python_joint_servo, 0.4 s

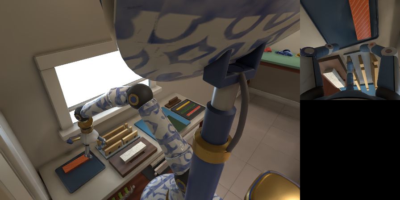R joints -6 39 23 87 -16 57 74, 539 195 75, -1 1 -100, 76 -65 -1, 56, tips 0 -38 141, 30 17 138, -30 17 138. Torso joints 533. Base. Camera -149 341 798, 67 -52 -54, -62 -78 -1
arm.servo_j([-0.108, 0.684, 0.404, 1.525, -0.287, 1.003, 1.298])
arm.gripper.move(0.056)
arm.move_thumb(0.000, -0.038, 0.141)
arm.move_index(0.030, 0.017, 0.138)
arm.move_middle(-0.030, 0.017, 0.138)
torso.move(0.533)
base.move(0.000, 0.000, 0.000)

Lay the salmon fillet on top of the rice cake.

arm.servo_j([-0.352, 0.918, 0.315, 1.210, -0.479, 1.195, 1.295])
arm.gripper.move(0.058)
arm.move_thumb(0.000, -0.037, 0.139)
arm.move_index(0.032, 0.018, 0.138)
arm.move_middle(-0.032, 0.018, 0.138)
